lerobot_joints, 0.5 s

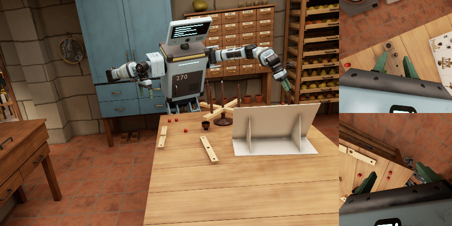R joints 12 88 26 135 99 -102 -65, 313 -394 1027, 0 0 -100, -94 -34 0, 110. L joints 125 42 -110 58 -100 66 -125, 705 472 1018, 41 29 -87, 58 -82 0, 44. Torso joints 437. Base. Camera 2060 -695 1567, -90 23 -36, 29 95 -11
{"right_j1.pos": 12.0, "right_j2.pos": 87.5, "right_j3.pos": 26.0, "right_j4.pos": 134.8, "right_j5.pos": 98.9, "right_j6.pos": -102.2, "right_j7.pos": -65.0, "right_grip.pos": 100, "left_j1.pos": 125.2, "left_j2.pos": 42.3, "left_j3.pos": -109.6, "left_j4.pos": 57.9, "left_j5.pos": -100.4, "left_j6.pos": 66.4, "left_j7.pos": -125.2, "left_grip.pos": 40, "t1.pos": 437.1, "forward.pos": 0.0, "left.pos": 0.0, "turn_left.pos": 0.0}

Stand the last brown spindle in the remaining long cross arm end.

{"right_j1.pos": 12.0, "right_j2.pos": 87.5, "right_j3.pos": 26.0, "right_j4.pos": 134.8, "right_j5.pos": 98.9, "right_j6.pos": -102.2, "right_j7.pos": -65.0, "right_grip.pos": 100, "left_j1.pos": 121.7, "left_j2.pos": 40.4, "left_j3.pos": -109.1, "left_j4.pos": 53.0, "left_j5.pos": -99.4, "left_j6.pos": 63.9, "left_j7.pos": -127.5, "left_grip.pos": 40, "t1.pos": 437.1, "forward.pos": 0.0, "left.pos": -0.1, "turn_left.pos": 0.0}
